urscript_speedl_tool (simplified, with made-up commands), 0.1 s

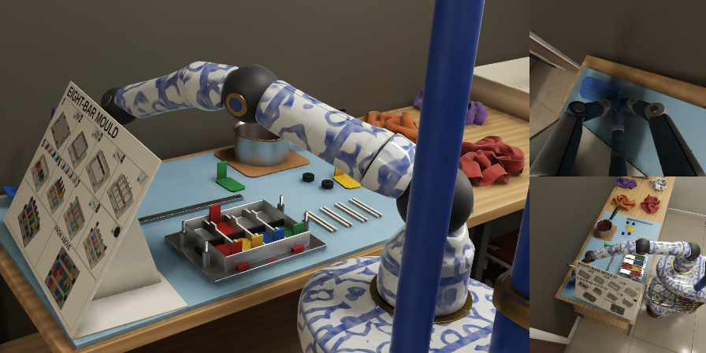R -425 656 1373, -67 73 12, 70 56 44, 2, tips 0 -10 145, 5 5 144, -9 6 145. Base. Camera 701, 2 41 91, 100 -4 0

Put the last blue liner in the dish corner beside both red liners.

speedl(in_tool([0.008, 0.010, -0.099, -0.02, -0.01, -0.06]), a=5)
rq_move(242)
set_thumb([0.000, 0.010, -0.007])
set_index([0.000, 0.000, 0.000])
set_middle([0.000, 0.000, 0.000])
set_base([0.000, 0.000, 0.00])
